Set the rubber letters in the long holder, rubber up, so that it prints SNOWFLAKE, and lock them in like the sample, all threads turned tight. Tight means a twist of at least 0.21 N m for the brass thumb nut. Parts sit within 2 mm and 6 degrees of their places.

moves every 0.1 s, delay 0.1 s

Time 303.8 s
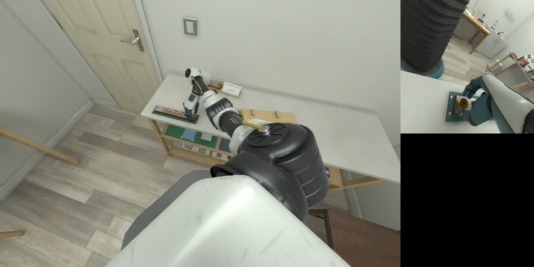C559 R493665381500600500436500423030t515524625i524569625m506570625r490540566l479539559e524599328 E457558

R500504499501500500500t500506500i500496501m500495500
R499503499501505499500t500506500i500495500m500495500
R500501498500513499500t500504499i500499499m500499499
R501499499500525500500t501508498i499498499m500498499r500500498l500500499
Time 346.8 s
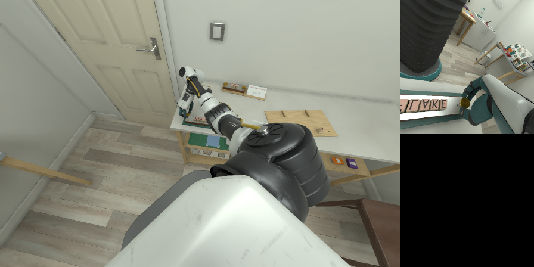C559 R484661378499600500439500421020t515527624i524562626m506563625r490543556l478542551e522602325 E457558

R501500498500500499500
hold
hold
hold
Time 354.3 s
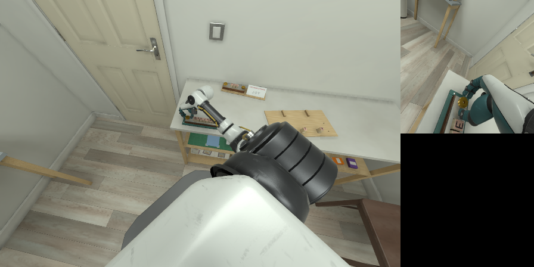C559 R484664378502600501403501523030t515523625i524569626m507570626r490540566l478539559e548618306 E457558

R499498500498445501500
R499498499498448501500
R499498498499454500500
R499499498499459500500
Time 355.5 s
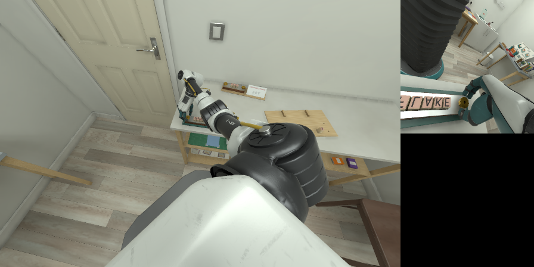C559 R484665378500600500439500420028t515525625i524568626m507568626r490540566l479539560e518600326 E457558

R500502498500506500500t500506498i499497499m500498499l500500499
R500501498501515500500t501512497i499494498m500496498r500500497l500500497
R501499499501528500500t501513496m500495498l501500497
R501499499501538500500t502513496i499493498r500500497
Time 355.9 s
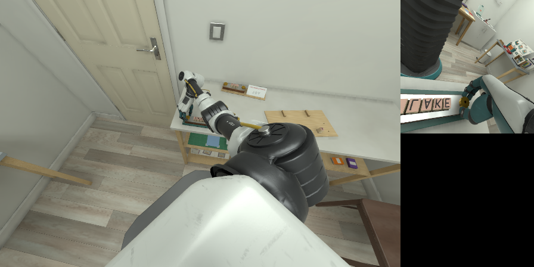C559 R484666378501600500433500426021t515528624i524565626m507565625r490540565l479539559e521602325 E457558

R501498499500547500500m499495498r500500497l501501497
R500498498500552501500
R500498498500555501500t502514496i498492497m499494497r500500497l500500498
R500498498500556501500r500500497l500500498
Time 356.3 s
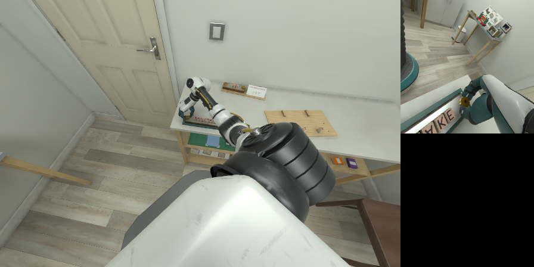C559 R484666378501600500403501474020t515529624i524565625m506564625r490540561l479540555e539613315 E457558

R499498499501555501500m500494498l500500498
R499498499501554500500r500501498l500501498
R499498499501554500500
R499498499501555500500
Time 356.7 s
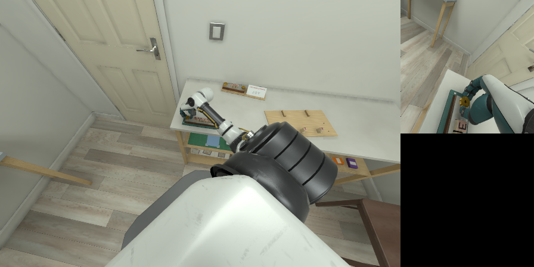C559 R484666378501600499415501553020t515529624i524565625m506564625r491540558l479540552e547623298 E457558

R499498499501556500500i499492498r499501499l500501499
R499498499501558499500
R500498500501560499500
R500498499501563499500r500501499
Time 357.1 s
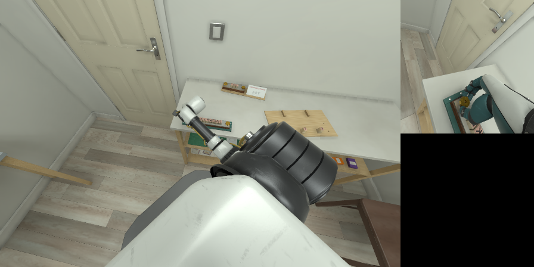C559 R484666378499600499465501594020t515529624i524565625m506564625r490541557l478541551e537628289 E457558

R499498499500564499500
R499498499500563498500
R500498500500563498500
R500498500500563498500
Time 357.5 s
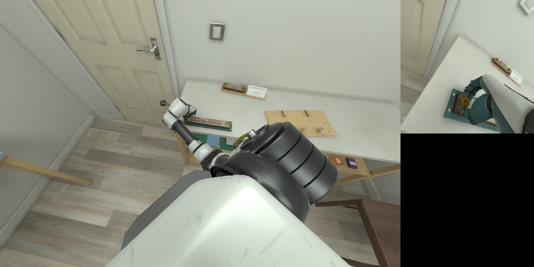C559 R484666378499600499545501589020t515529624i524565625m506564625r490542556l478541551e517626289 E457558

R500498499500563499500
R500498499500561499500
R500498499500555499500
R500498499499550499500
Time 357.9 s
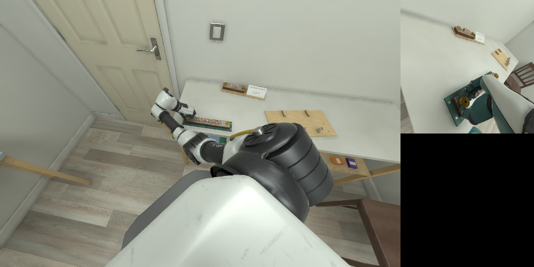C559 R484667378499600500596501527020t515529624i524564625m506564625r490542556l478541551e502615302 E457558

R501497498499534499500
R501497498500517500500
hold
hold
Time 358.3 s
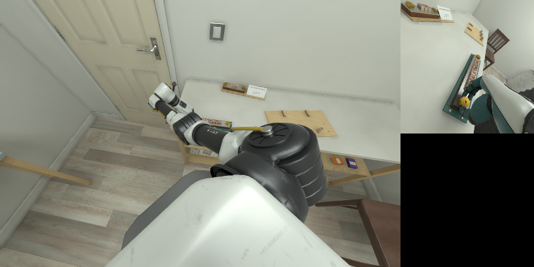C559 R485666378500600500598500479020t514529624i524564625m506564625r490542556l478541551e495602313 E457558

hold
hold
R501496499499493500500t502509498i499495499m500497499r500501500
R501494499500484500500t500502500i500499500m500499500r500501500
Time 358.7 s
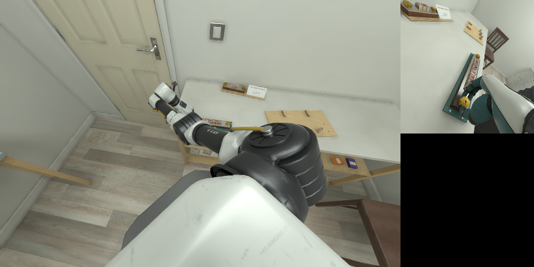C559 R485666378500600500598500479020t515529624i524564625m506564625r490542556l478541551e495602313 E457558

R500492498500468500500t500498500i500502500m500502500r500499500
R500491498501454500500t499497500i500504500m500504500r500499500
R500494498500444500500
R500497499500440500500t500498500m500503500r500500502l500499501
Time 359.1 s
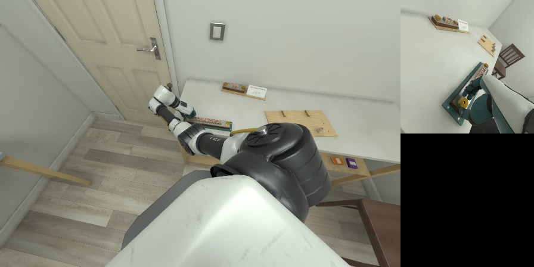C559 R485664378500600500599500516024t515527624i524566625m506566625r490542556l478541551e500612304 E457558

R500498499500438500500i500501500r500499504l500499503
R500498499501438500500i500501500l500499503
R500498499501438500500t500499500r500499506l501499506
R500498499501438500500l501499504
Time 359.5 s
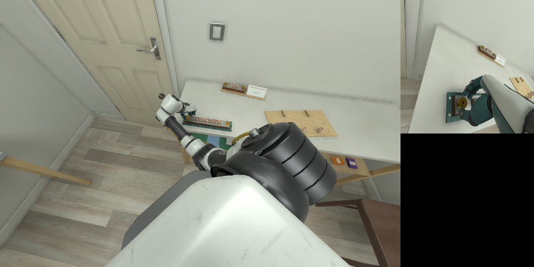C559 R485664378500600499556501583029t515525624i524569625m506569625r490541560l478540554e514625290 E457558

R500499499501437501500r500500504l500499504
R499499499500438501500l500500502
R499498500500439501500r500500502
R499498500500442501500
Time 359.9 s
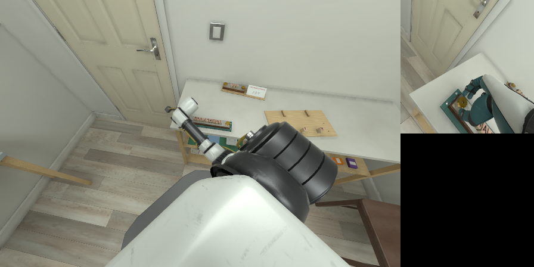C559 R485664378501600500477501597030t515524624i524569625m506569625r490540565l478539559e534628288 E457558

R499499500499444501500
R499499499499446501500
R498498500499445501500
R499498500499446501500
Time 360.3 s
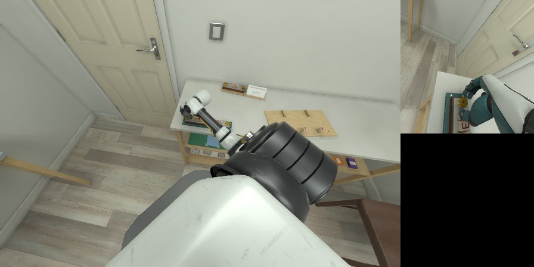C559 R484664378502600501416501554030t515524624i524569625m506569625r490540566l479539559e548622299 E457558

R499497500498447501500
R499497499498446501500
R499497499498445501500
R498498499498449501500
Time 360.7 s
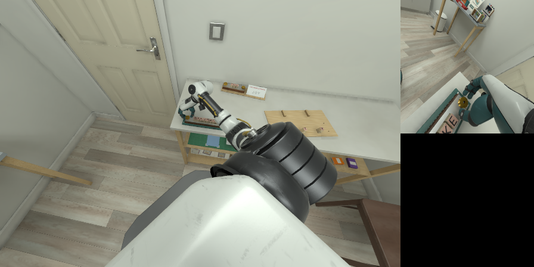C559 R484664378502600501401502485030t515524624i524569625m506569625r490540566l479539559e542614313 E457558

R498499499499454500500
R499500498499459500500
R499498497499470500500
hold
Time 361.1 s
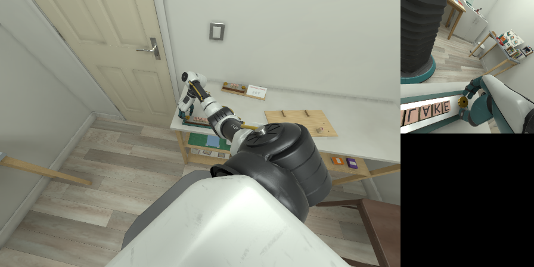C559 R484665378500600501429501429030t515524624i524569625m506569625r490540566l479539559e524604324 E457558

R500497497499496499500
hold
R500497498500500500500
hold
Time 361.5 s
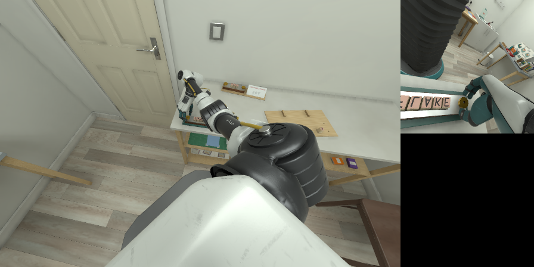C559 R484665378500600500439500420030t515524624i524569625m506569625r490540566l479539559e518600326 E457558

hold
hold
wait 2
R502498498
hold
